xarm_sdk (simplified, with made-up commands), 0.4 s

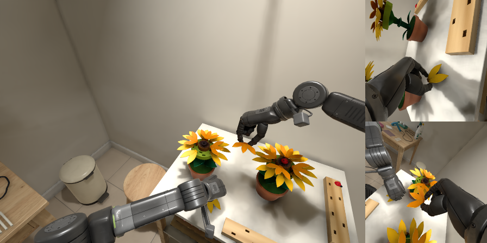R 395 -337 1052, -7 11 -99, 68 73 4, 2, tips 15 34 124, 16 58 125, 6 44 72, -10 41 64, -21 39 58. L 365 -221 824, 39 1 -92, -7 100 -2, 10, tips 15 -29 125, 15 -64 126, 6 -44 75, -10 -40 66, -21 -39 59. Base. Head -16 39. Camera 75 -28 1464, 74 -21 -64, -28 -96 0
right.set_servo_cartesian([394.8, -336.6, 1051.8, 177.8, -7.3, 137.6])
right.set_gripper_position(20)
right.move_thumb(14.6, 34.0, 124.0)
right.move_index(15.8, 58.4, 125.2)
right.move_middle(6.1, 44.1, 72.0)
right.move_ring(-9.8, 40.9, 63.6)
right.move_little(-21.5, 39.2, 57.9)
left.set_servo_cartesian([364.9, -220.9, 823.9, -178.9, 22.9, -175.5])
left.set_gripper_position(84)
left.move_thumb(14.6, -29.3, 124.6)
left.move_index(15.1, -64.0, 125.5)
left.move_middle(6.5, -43.6, 74.6)
left.move_ring(-9.8, -40.1, 65.7)
left.move_little(-21.1, -39.1, 59.1)
base.move(0.0, 0.0, 0.0)
head.move(-16.1, 39.1)

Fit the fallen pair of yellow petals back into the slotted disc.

right.set_servo_cartesian([395.0, -336.5, 1051.5, 177.9, -7.3, 137.6])
right.set_gripper_position(1)
right.move_thumb(15.0, 35.9, 123.5)
right.move_index(15.6, 56.7, 124.7)
right.move_middle(6.0, 43.8, 72.6)
right.move_ring(-9.8, 41.0, 63.5)
right.move_little(-21.3, 39.1, 57.8)
left.set_servo_cartesian([365.5, -220.2, 823.0, -179.0, 22.9, -175.5])
left.set_gripper_position(20)
left.move_thumb(15.6, -35.2, 124.7)
left.move_index(16.1, -59.0, 125.5)
left.move_middle(6.4, -43.7, 74.9)
left.move_ring(-9.9, -39.8, 65.7)
left.move_little(-21.3, -39.0, 58.5)
